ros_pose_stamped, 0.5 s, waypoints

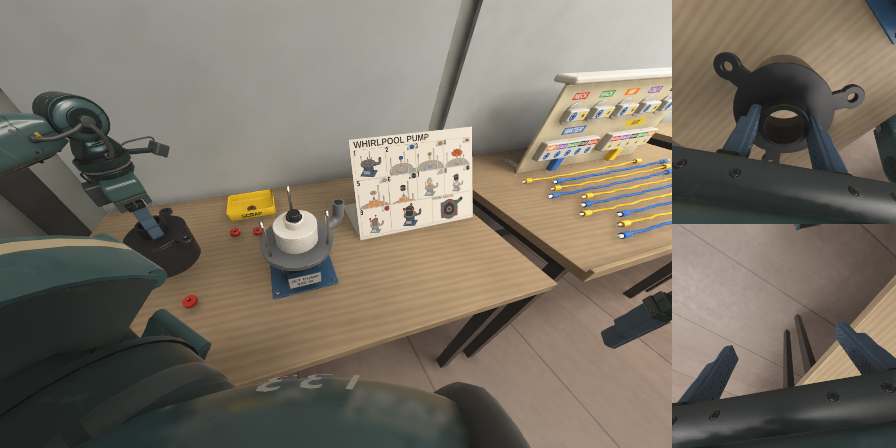R 383 -279 206, 0 0 -100, 0 100 0, 110. L 224 540 201, -1 0 -100, -25 -97 0, 49. Base. Head 29 41. Camera 103 40 507, 66 36 -66, 48 -88 0
right_pose: {position: {x: 0.3828, y: -0.2787, z: 0.2056}, orientation: {x: 0.000, y: -1.000, z: 0.001, w: 0.000}}
right_gripper: {position: 0.1100}
left_pose: {position: {x: 0.2238, y: 0.5402, z: 0.2005}, orientation: {x: 0.992, y: -0.125, z: -0.004, w: 0.000}}
left_gripper: {position: 0.0491}
base: {forward: 0.0000, left: 0.0000, turn_left: 0.000}
head: {pan: 0.498, tilt: 0.720}

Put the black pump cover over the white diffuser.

right_pose: {position: {x: 0.3827, y: -0.2789, z: 0.2055}, orientation: {x: 0.000, y: -1.000, z: 0.000, w: 0.000}}
left_pose: {position: {x: 0.3515, y: 0.4586, z: 0.2816}, orientation: {x: 0.993, y: -0.120, z: -0.001, w: -0.001}}
left_gripper: {position: 0.0431}
base: {forward: -0.0001, left: -0.0001, turn_left: 0.000}
